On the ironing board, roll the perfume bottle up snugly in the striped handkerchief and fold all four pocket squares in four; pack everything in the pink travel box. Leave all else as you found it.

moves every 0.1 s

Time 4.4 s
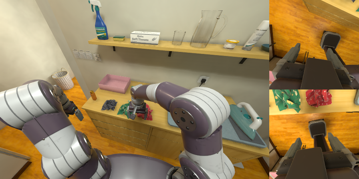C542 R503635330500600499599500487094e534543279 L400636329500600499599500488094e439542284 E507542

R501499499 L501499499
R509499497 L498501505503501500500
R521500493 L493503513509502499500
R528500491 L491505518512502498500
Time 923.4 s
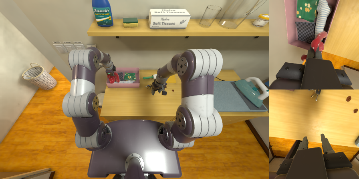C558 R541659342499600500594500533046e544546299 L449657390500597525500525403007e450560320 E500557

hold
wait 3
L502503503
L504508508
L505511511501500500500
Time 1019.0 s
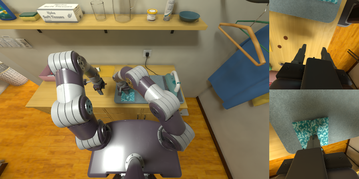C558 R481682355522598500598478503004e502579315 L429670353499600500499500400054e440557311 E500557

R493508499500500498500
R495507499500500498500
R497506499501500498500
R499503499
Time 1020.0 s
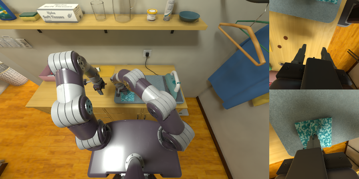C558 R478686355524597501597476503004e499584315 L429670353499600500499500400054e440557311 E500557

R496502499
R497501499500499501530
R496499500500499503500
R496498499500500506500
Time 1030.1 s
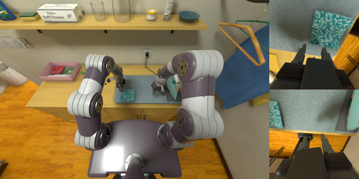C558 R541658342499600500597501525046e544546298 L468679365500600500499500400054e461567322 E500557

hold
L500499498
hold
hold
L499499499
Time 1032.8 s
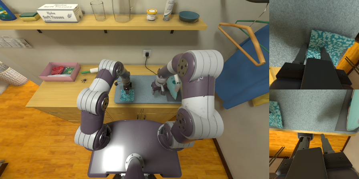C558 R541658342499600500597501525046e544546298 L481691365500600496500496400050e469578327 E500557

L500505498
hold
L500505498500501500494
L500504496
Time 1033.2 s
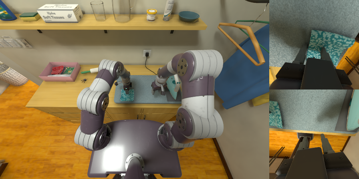C558 R541658342499600500597501525046e544547299 L481691365500600496500496400046e470578327 E500557

L500504495500500500488
L500504495
L500504496500500500492
L500504495
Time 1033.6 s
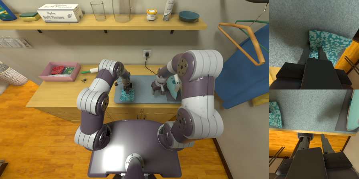C558 R541658342499600500597501525046e544547299 L481691364500600496500496400032e470578327 E500557

L500504495501500500493
L500504494
L499504495500500500493
L499503494
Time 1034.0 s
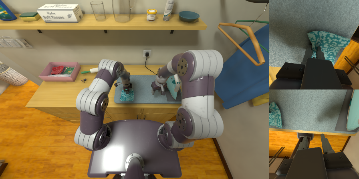C558 R541658342499600500597501525046e544547299 L481691362500600496500496400019e470577326 E500557

L500504495500500500493
L500504494
L499504494501501500493
L499504494
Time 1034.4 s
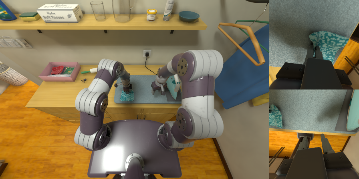C558 R541658342499600500597501525046e544547299 L481691361500600497500497400011e470576325 E500557

L499504494500500500495
L499504492499500500495
hold
hold
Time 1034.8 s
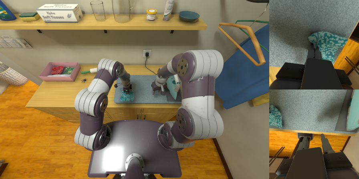C558 R541658342499600500597501525046e544546298 L481691360500600497499497400006e470575324 E500557

hold
L499504495499500500490
hold
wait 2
L499500497
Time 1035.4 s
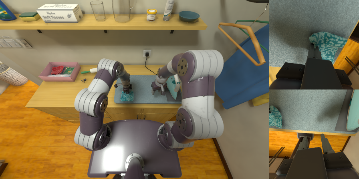C558 R541658342499600500597501525046e544546298 L481691360500600497499497400004e470575324 E500557

L498499494
L498497494499500501500
L499494495
L500490496
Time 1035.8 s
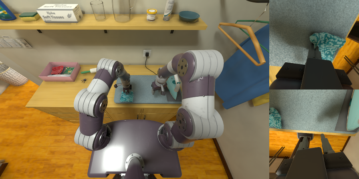C558 R541658342499600500597501525046e544546298 L481689358500600496500496400004e470574324 E500557

L500488496501500500500
L500486495502500500500
L500484494502500500500
L500482494
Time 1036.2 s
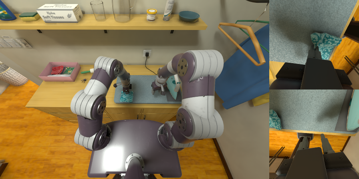C558 R541658342499600500597501525046e544546298 L481684356500600498500498400004e469569320 E500557

L499482495501500500500
L499483495
L500483496
L500482496
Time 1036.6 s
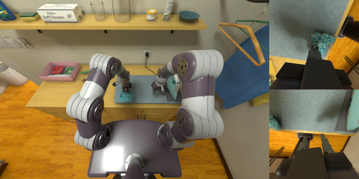C558 R541658342499600500597501525046e544546298 L481677355500600499500499400004e468563316 E500557

L499481497
L499482497
L498482498500500500500
L498481499501500500500
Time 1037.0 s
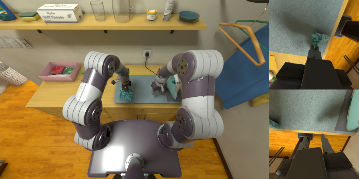C558 R541658342499600500597501525046e544546298 L481669354500600499500499400004e467558312 E500557

L497481500502500500500
L495481500503500500500
L493481501503500500500
L492481502503500500500
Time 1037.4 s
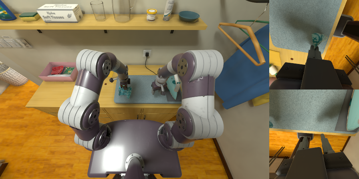C558 R541658342499600500597501525046e544546298 L479661355500600503500503400004e465552307 E500557

L491481503503500500500
L490480503503500501500
L490481503502500501500
L494488502
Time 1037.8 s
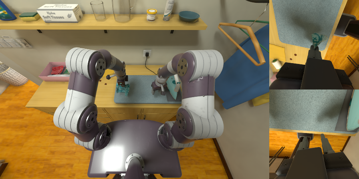C558 R541658342499600500597501525046e544546298 L475653356500600507500507400004e462548303 E500557

L498496500501500500500
hold
hold
L500499499
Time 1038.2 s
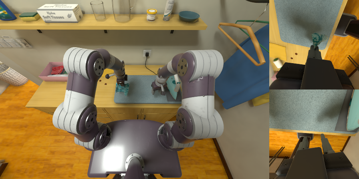C558 R541658342499600500597501525046e544546298 L474652356500600508500508400004e462548302 E500557

hold
hold
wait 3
B501503500
B501510500
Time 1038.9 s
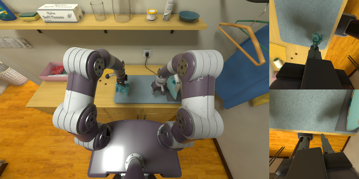C558 R541658342499600500597501525046e544546298 L474652357499600508500508400004e461548302 E500557

B502518500
B504526500
B505533500
B505539500
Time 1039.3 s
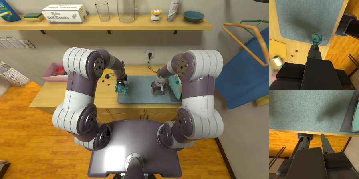C558 R541658342499600500597501525046e543546299 L474652357499600508500508400004e461548302 E500557

B506546500
B507552500
B508557499
B509561499
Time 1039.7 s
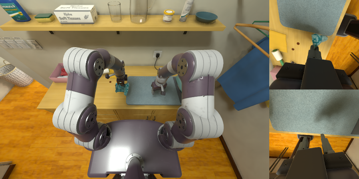C558 R541658342499600500597501525046e543546298 L474652357499600508500508400004e461548302 E500557

B509565500
B509568500
B510571500
B510572500
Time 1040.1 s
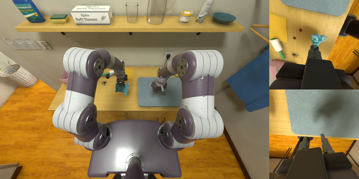C558 R541658342499600500597501525046e543546298 L474652357499600508500508400004e461548302 E500557

B510571500
B510572499
B510571499
B509567500
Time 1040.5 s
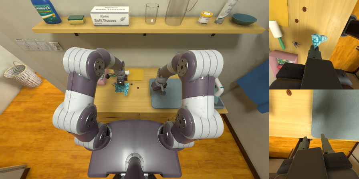C558 R541658342499600500597501525046e544546298 L475652357500600508500508400004e462548302 E500557

B509565500
B509561500
B508557500
B507551500
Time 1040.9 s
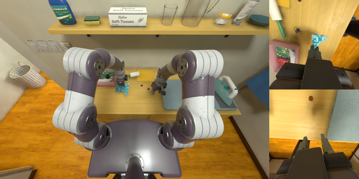C558 R541658342499600500597501525046e545546298 L475652356500600508500508400004e462548302 E500557

B506545500
B505539500
B504533500
B504525500
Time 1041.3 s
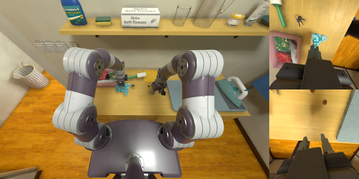C558 R542658342499600500597500525046e545546298 L475652356500600508500508400004e463548302 E500557

B503517500
B501510500
hold
hold
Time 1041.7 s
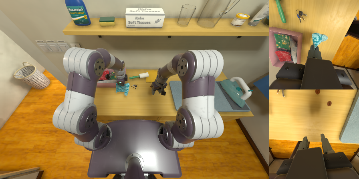C558 R542658342499600500597501525046e545546298 L475652356500600508500508400004e462548302 E500557

hold
hold
hold
hold
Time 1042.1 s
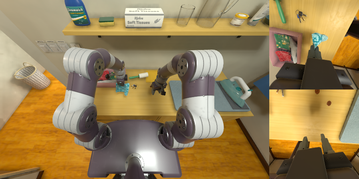C558 R541658342499600500597501525046e544546298 L474652357499600508500508400004e462548302 E500557

hold
hold
L485500507501500500500
L470501516502500500500
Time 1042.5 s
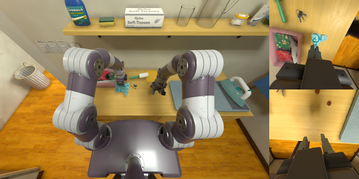C558 R541658342499600500597501525046e544546298 L472652358500600508499508400004e460548303 E500557

L465502520503500500500
L467503519504500500500
L471503517504500500500
L475505516503500501500
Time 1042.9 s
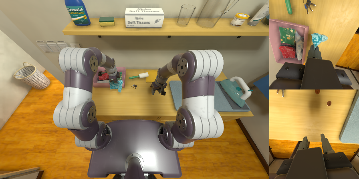C558 R541658342499600500597501525046e544546298 L459654366501599512499512401004e455550307 E500557

L478511515503499501500
L480517514503500500500
L483521514503500500500
L487521514503500501500
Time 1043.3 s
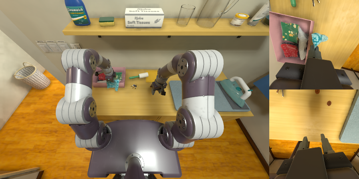C558 R541658342499600500597501525046e544546298 L450660373501599515500515401004e450556313 E500557

L493517516503500501500
L498511518503500500500
L500507520504500500500
L501506522
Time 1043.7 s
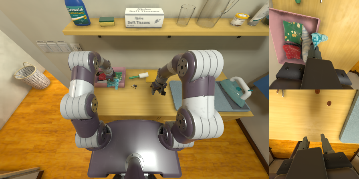C558 R541658342499600500597501525046e544546298 L449666381500598519500519402004e450562319 E500557

L501504524503500500500
L500502523503500500500
L500500514
L500499504
